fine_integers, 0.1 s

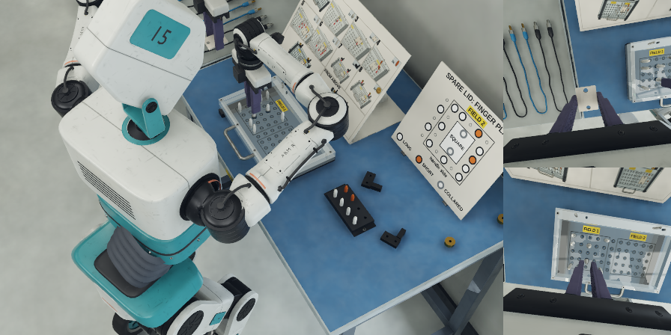R 427 23 82, 0 0 -100, -36 -93 0, 17. L 514 242 128, 0 0 -100, -36 -93 0, 47. Base. Camera -398 -762 1402, 41 40 -82, 66 -75 -4
42665,2262,8246,30843,-5746,20,1664,51403,24204,12837,-30872,5785,62,4652,0,0,0

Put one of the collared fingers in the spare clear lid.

42608,2321,7963,30908,-5748,57,1664,51396,24162,12843,-30875,5780,67,3653,1,-2,3
